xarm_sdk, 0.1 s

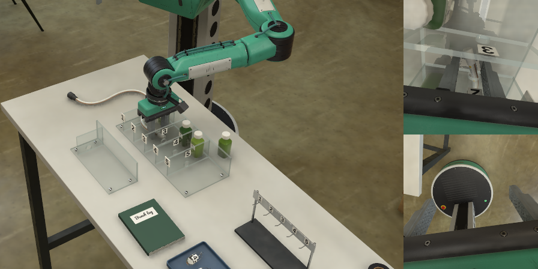R 396 -152 197, 0 0 -100, 0 -100 0, 110. L 680 307 20, 0 0 -100, 91 -42 0, 32. Base. Camera 1880 1002 1183, -70 -32 -64, -47 88 7
right.set_servo_cartesian([395.9, -152.0, 197.1, 179.9, 0.1, 0.0])
right.set_gripper_position(850)
left.set_servo_cartesian([679.7, 306.9, 19.6, -179.9, 0.1, 65.3])
left.set_gripper_position(248)
base.move(0.0, 0.0, 0.0)

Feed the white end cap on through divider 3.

right.set_servo_cartesian([395.9, -152.1, 197.1, 180.0, 0.1, 0.0])
left.set_servo_cartesian([682.7, 306.8, 20.5, -180.0, 3.6, 65.3])
left.set_gripper_position(252)
